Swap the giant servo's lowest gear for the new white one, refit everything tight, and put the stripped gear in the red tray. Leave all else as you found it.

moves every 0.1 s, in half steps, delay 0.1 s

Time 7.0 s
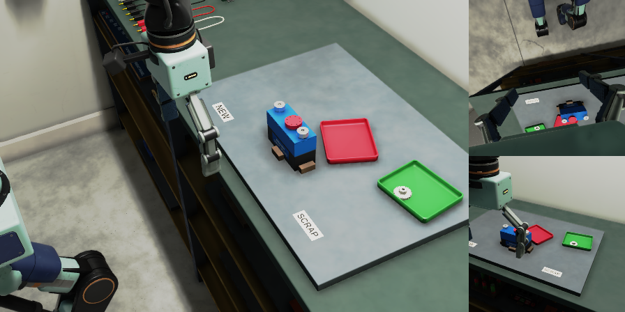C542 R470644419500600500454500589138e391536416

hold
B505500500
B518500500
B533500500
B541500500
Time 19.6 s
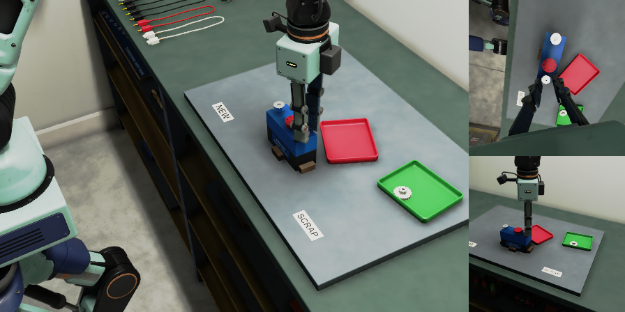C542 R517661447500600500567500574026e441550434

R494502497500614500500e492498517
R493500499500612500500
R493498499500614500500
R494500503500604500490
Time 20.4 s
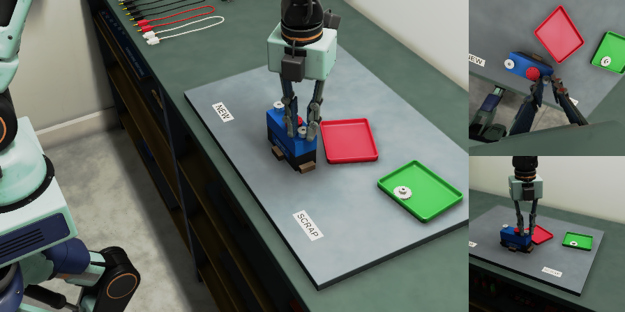C542 R515661446500600500591500458020e438549441

R503500500500454500494
R506500500500414500500
R507500499500396500500
R506500500500394500500
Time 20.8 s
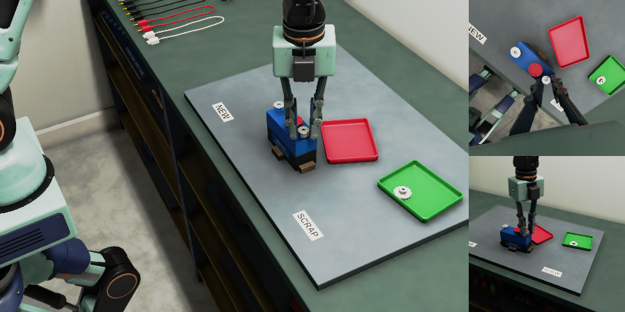C542 R516661446500600500600500500020e439549439

R507500501499392499500
R506500503499394499500
R507500504500392500500
R507500504500398500500
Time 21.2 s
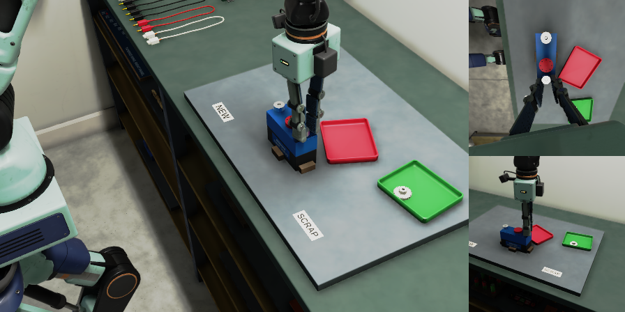C542 R517661447500600500569500572020e440549435

R503500503500428500500
R501500501501462499510
R503500500501484499506
R503500500500496500500
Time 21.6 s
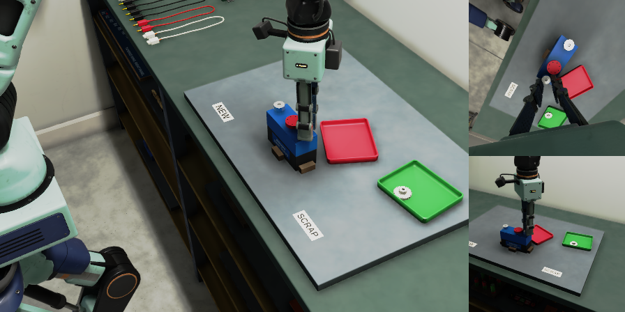C542 R518661447500600500529500596024e442550432

hold
R499500501500508500500
R497500497500548500500e497496503
R496500496500590500500
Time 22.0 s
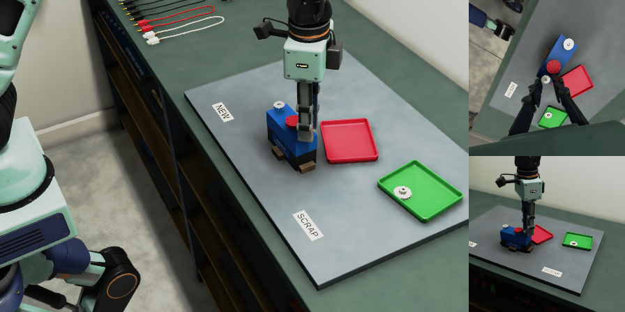C542 R518661447500600500535500594026e442550432

R496500496500610500500
R494500497500612500500
R494500497500614500500
R494500497500612500500
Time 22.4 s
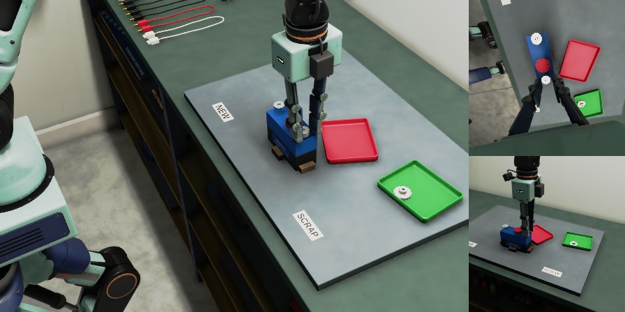C542 R517661446500600500592500539026e440549436

R493500499500614500500
R493500501500606500490
R496500501500566500500
hold
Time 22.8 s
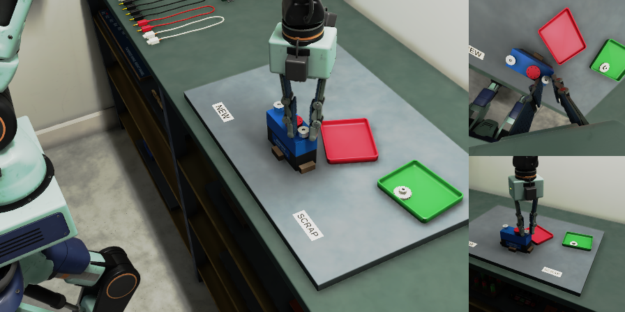C542 R515661446500600500592500462021e438549441

hold
R500500500500492500500
R503500500500454500494
R504500499500414500500
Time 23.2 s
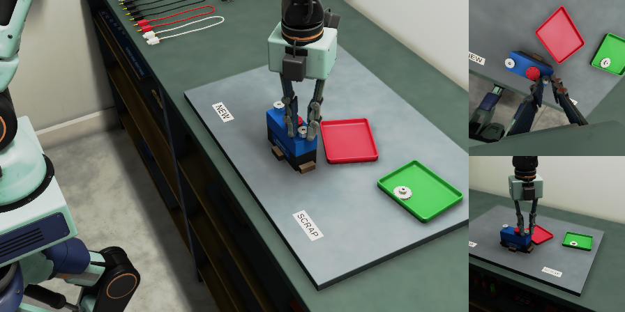C542 R515661446500600500593500464020e438549441

R507500499500396500500
R508500500500394500500
R507500501500394500500
R506500503500392500500e508502472
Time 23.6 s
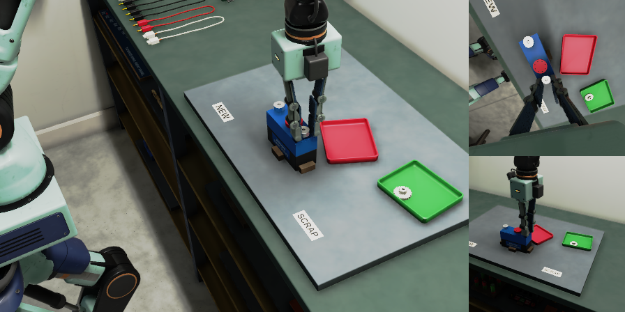C542 R517661446500600500592500539020e440549437

R506500503500392500500
R504500504500398500500
R503500503501430499500
R503500503501462499510
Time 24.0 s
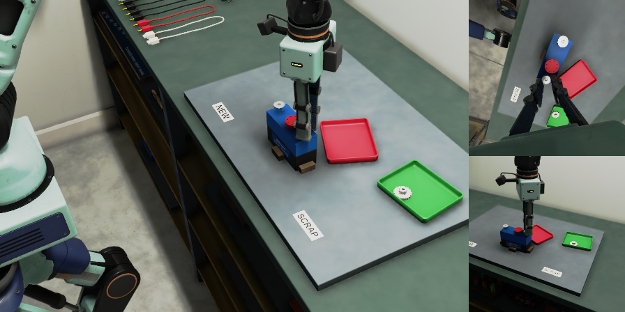C542 R517661447500600500539500592020e442550432

R503500500500484500506
hold
hold
R499500501500508500500
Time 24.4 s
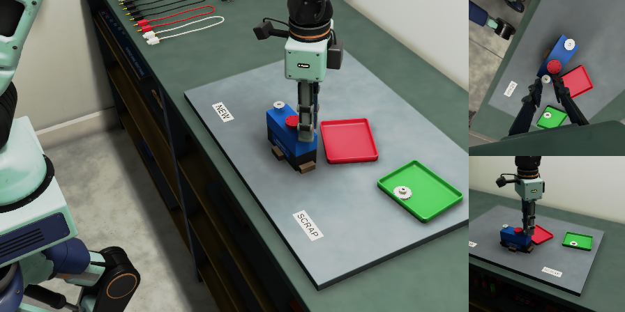C542 R518661447500600500529500596026e442550431

R499500499500548500500
R497500497500590500500
R496500496500608500500
R496500496500614500500
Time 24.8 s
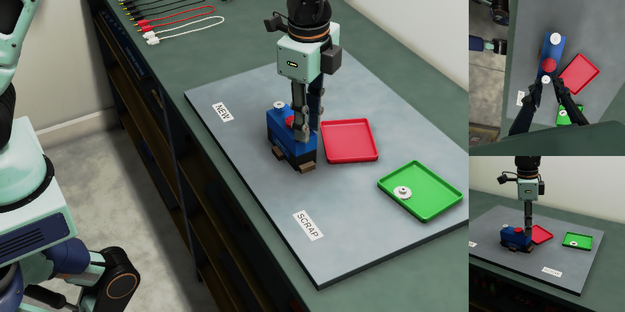C542 R517661447500600500567500574026e441550433

R493500496500616500500
R493500499500614500500
R494500500500612500500
R494500500500604500490
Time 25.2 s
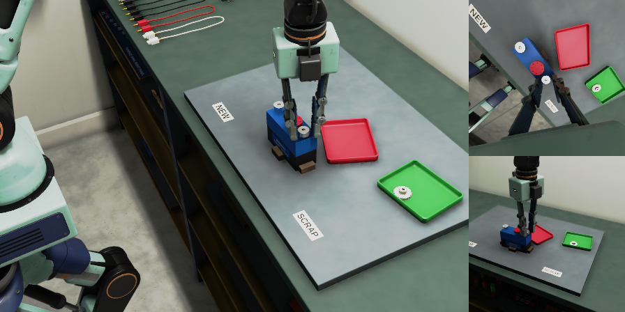C542 R516661446500600500600500497026e439549438

R494500500500566500500
hold
hold
hold
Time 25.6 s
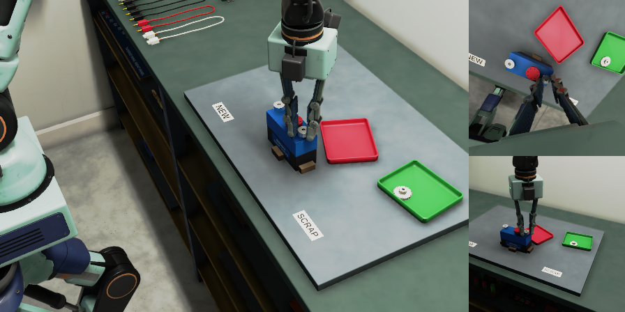C542 R515661446500600500591500458020e438549442

R500500500500500500494
R500500500500492500500
R503500500500454500500
R506500500499416499500
